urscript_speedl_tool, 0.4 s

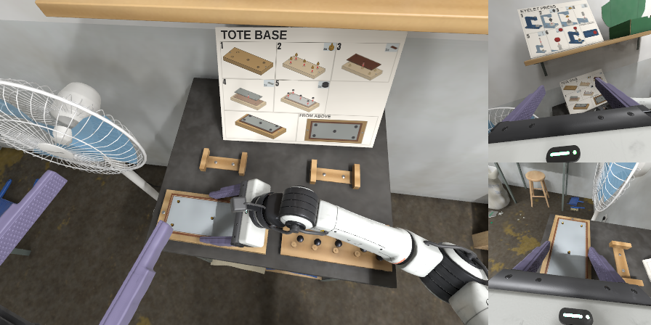R -129 639 155, -73 67 11, 15 0 99, 98. L -169 267 76, 39 7 92, 92 7 -40, 128. Base. Camera 691, -7 90 42, 100 8 0

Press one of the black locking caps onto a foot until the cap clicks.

speedl(in_tool([0.024, 0.000, -0.033, 0.00, 0.00, 0.00]), a=5) # right
rq_move(139) # right
speedl(in_tool([0.000, 0.000, 0.000, 0.00, 0.00, 0.00]), a=5) # left
rq_move(0) # left
set_base([0.000, 0.000, 0.000])
